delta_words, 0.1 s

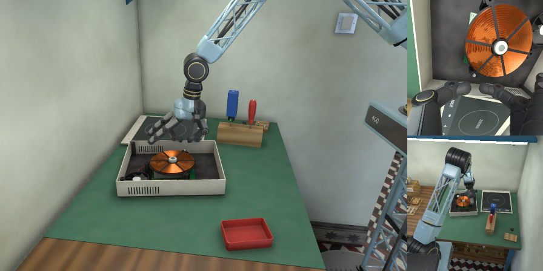R -51 469 933, -12 99 5, -97 -11 -23, 14, tips 0 -20 157, 30 125 157, 0 18 160, -30 124 157. Base. Camera 557, 2 43 90, 100 -4 0

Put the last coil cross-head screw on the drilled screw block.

R down 5 near 10 tipaway 0 open 1t500500500i500499500m500500500r500500500 B500500500
